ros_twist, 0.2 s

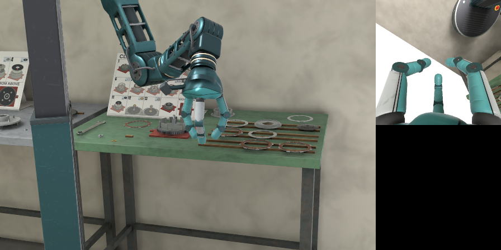R 256 -429 1064, 1 0 -100, 38 92 0, 37, tips 0 -27 152, 23 14 153, -23 14 153. Base. Camera -2 -1561 1404, 18 95 -26, 98 -20 -3

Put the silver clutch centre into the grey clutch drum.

twist: {linear: {x: 0.000, y: 0.000, z: 0.000}, angular: {x: 0.00, y: 0.00, z: 0.00}}
gripper: {position: 0.038}
thumb: {thumb_x: 0.000, thumb_y: 0.000, thumb_z: 0.000}
index: {index_x: 0.000, index_y: 0.000, index_z: 0.000}
middle: {middle_x: 0.000, middle_y: 0.000, middle_z: 0.000}
cmd_vel: {linear: {x: 0.295, y: 0.009}, angular: {z: 0.34}}
